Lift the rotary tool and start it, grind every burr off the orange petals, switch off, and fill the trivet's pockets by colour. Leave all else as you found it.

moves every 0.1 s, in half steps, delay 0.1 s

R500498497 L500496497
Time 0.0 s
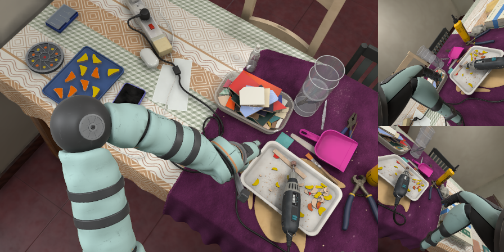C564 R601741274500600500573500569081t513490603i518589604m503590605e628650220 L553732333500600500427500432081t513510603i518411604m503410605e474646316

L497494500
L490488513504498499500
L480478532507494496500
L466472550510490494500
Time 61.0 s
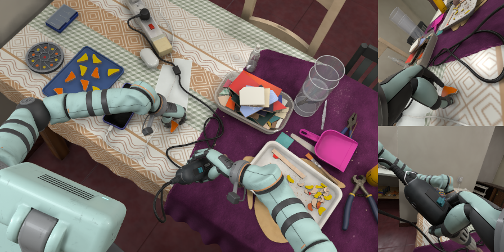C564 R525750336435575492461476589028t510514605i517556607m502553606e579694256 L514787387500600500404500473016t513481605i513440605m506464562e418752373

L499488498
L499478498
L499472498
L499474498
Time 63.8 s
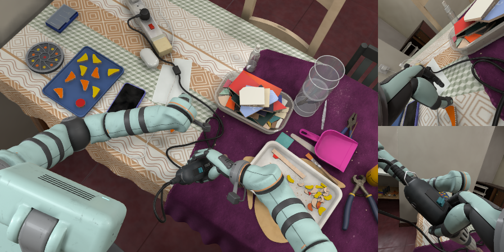C564 R525750336435575492461476589028t510514605i517556607m502553606e579694256 L521779391500600500489500401016t513481605i513440605m506464562e446756362

Lt515495500i500493500m500502505
Lt535477492i500469496m498489529
Lt542460479i506454488m497451543
Lt528449466i507451478m498413521
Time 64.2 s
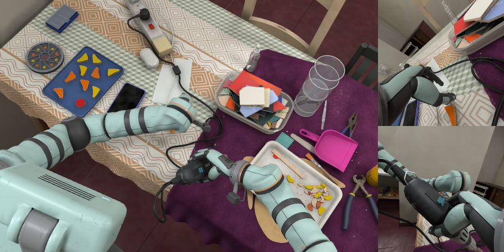C564 R525750336435575492461476589028t510514605i517556607m502553606e579694256 L521779391500600500489500401015t538469603i513421605m504461581e446756362

Lt501451463i507471482m500423497
Lt493469475i505487489m501457483
Lt495488489m501488491
Lt495498501i502503503m501507505
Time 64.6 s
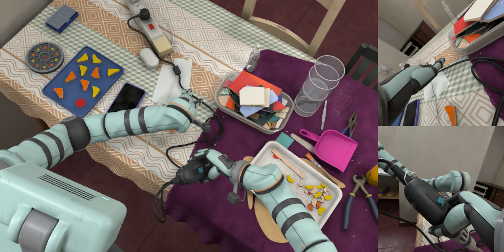C564 R525750336435575492461476589028t510514605i517556607m502553606e579694256 L521779391500600500489500401025t554419566i520383586m503379593e446756362

Lt493506509i502512510m501549515
Lt487512514i503516512m501583491
Lt481516512i502519512m501575457
Lt482511507m502540452
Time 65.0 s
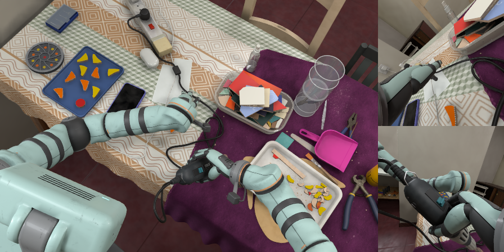C564 R525750336435575492461476589028t510514605i517556607m502553606e579694256 L521779391500600500489500401000t545421572i523393594m503427605e446756362

Lt489505501i500509505
Lt495502500
Lt499503501m500500495
L497496500500502500500m500499496
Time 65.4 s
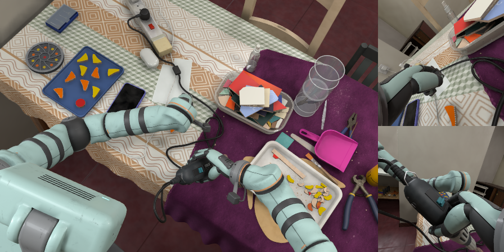C564 R525750336435575492461476589028t510514605i517556607m502553606e579694256 L521779391500600500489500401000t528431578i524407602m505467558e446756362

L494496500499508498500t500502501
L490498501496518498500
L483498501490534498500
L479498502487548498500
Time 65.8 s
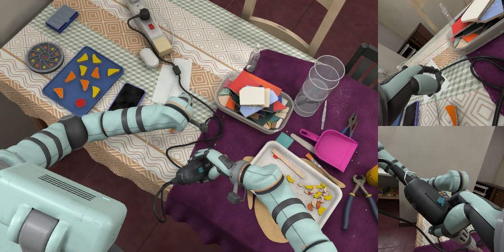C564 R526750336435575492461476589028t510514605i517556607m502553606e579694256 L520779391500600498482498402000t528434580i524407602m505466554e443756363

L477498504486554496500
L478498505485556497500
L478500505485556497500
L477500504485556497500
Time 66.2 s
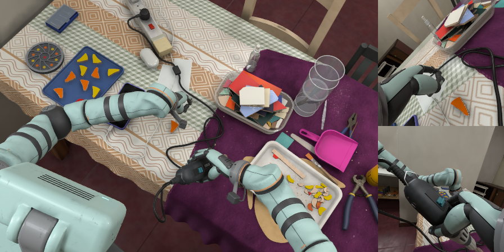C564 R525750336435575492461476589028t510514605i517556607m502553606e579694256 L515780392498599487441489420000t528434580i524407602m505466554e429753370

L477498504485556497500
L478498505485556497500
L478500505486556496500
L478500505486554496500
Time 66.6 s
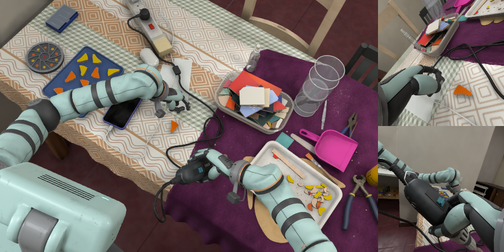C564 R525750336435575492461476589028t510514605i517556607m502553606e579694256 L511780393493598479416483448000t528434580i524407602m505466554e424751372

L479500502485556497500
L479498502486556499500
L480498501487556498500
L480500501486556496500
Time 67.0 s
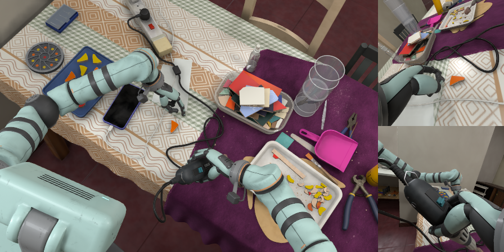C564 R525750336435575492461476589028t510514605i517556607m502553606e579694256 L506781394485595473402482489000t528434580i524407602m505466554e425749374

L481498503485554497500
L483498501489550499500
L486498499492536499500
L490498498494522500500
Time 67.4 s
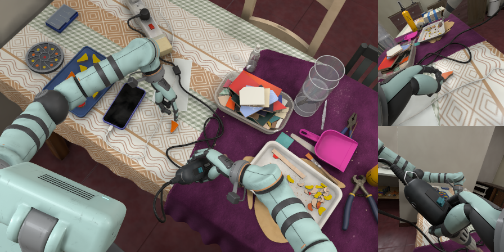C564 R525750336435575492461476589028t510514605i517556607m502553606e579694256 L502781395475592471407485534000t528434580i524407602m505466554e434743375

L493496498497512500500
hold
hold
hold
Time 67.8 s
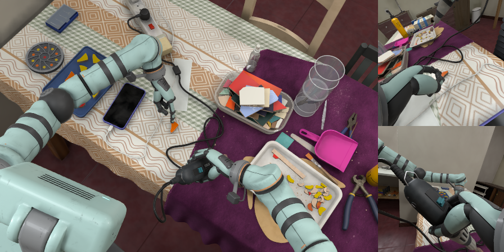C564 R525750336435575492461476589028t510514605i517556607m502553606e579693256 L501781395473592471410487541000t528434580i524407602m505466554e435743375

hold
hold
hold
hold
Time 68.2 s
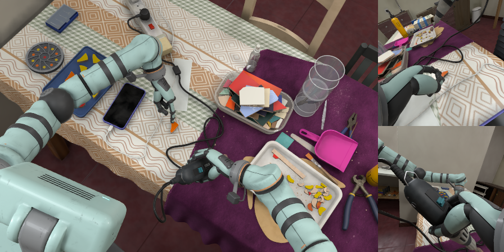C564 R525750336435575492461476589028t510514605i517556607m502553606e579694256 L501781395473592471410486541000t528434580i524407602m505466554e435743375

hold
hold
hold
hold
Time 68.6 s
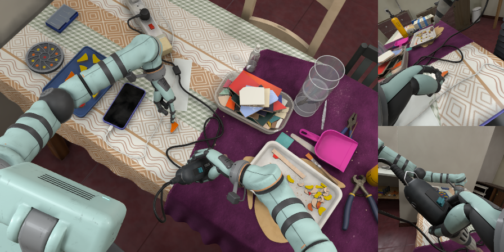C564 R525750336435575492461476589028t510514605i517556607m502553606e579694256 L501781395473592471410486541000t528434580i524407602m505466554e435743375

R487498506500504500500 L500506497503498500500
R473500518501510502500 L502514496
R453506534504518505500 L499518496500498500500
R437510546505524506500 L499518496500498500500
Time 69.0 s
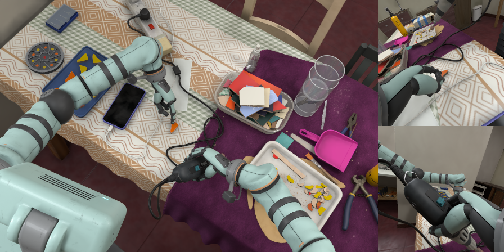C564 R522751340434575496466475590028t510514605i517556607m502553606e578696259 L502784395473592471410486540000t528434580i524407602m505466554e435744374

R426514552506526508500 L497516497
R423514555506528508500 L496512498
R423516555506528508500 L497514497
R427516554506528508500 L497516497i497504502
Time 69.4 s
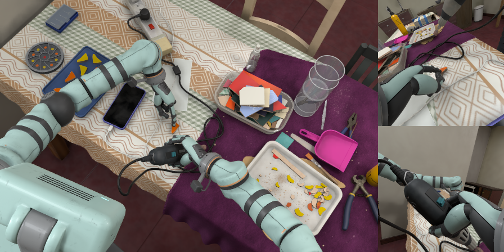C564 R508754350430571509482470594028t510515605i517556607m502553606e576703267 L502786394474592471409487539000t528434580i527404601m505466554e436745374

R441520548505522506500 Li496506502
R453522540503514503500 Li495508503
R465524533
R475524526 Li494507503
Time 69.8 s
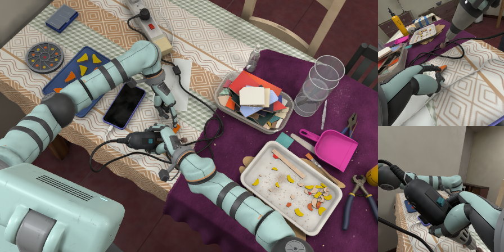C564 R493760362430568522499467595028t510515605i517556607m502553606e569717279 L502787394475592470409489540000t528434580i530401598m505466554e436745373

R484518519 Li493508504
R489508512 Li492509504
R495500504 Li491510505
Li490512505
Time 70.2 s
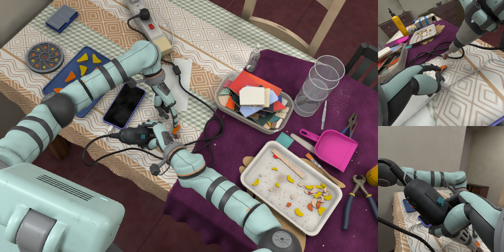C564 R490764366430568523499467594028t510515605i517556607m502553606e566720282 L502787394475592470409489540000t528434580i530401598m505466554e436745373

Li489512505
Li490513505
Li490514506
R500496500 Li489515506
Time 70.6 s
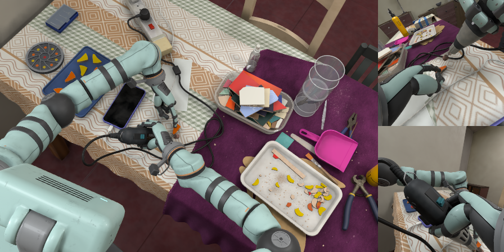C564 R490764366430568523499467594028t510515605i517556607m502553606e566721282 L502787394476592470409489540000t528434580i528401598m505466554e436745373

R501496502 Li489516506
R500496503 Li489517506
Li488518506
R500496500 Li488520506
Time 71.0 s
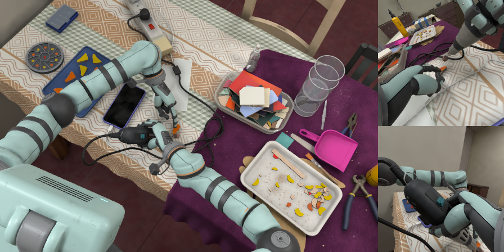C564 R490765367430568523499467594028t510515605i517556607m502553606e566721282 L502787394476592470409489540000t528434580i527403600m505466554e436745373

Li488520506
Li489521505
Li491521505
hold
